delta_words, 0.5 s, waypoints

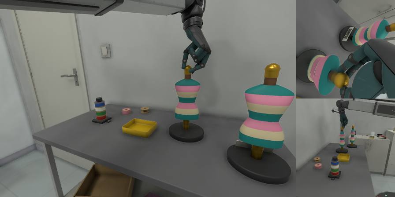R 155 25 515, -44 89 11, 71 42 -56, 15, tips 4 28 121, 25 58 122, 7 58 122, -8 28 64, -17 31 56. Base. Camera 1094, -1 25 97, 100 4 0

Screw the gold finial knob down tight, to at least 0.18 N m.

R down 1 away 1 ccw 9 tipleft 1 open 1t501500500i501500500m500501500r500500501l499500500 B500500500
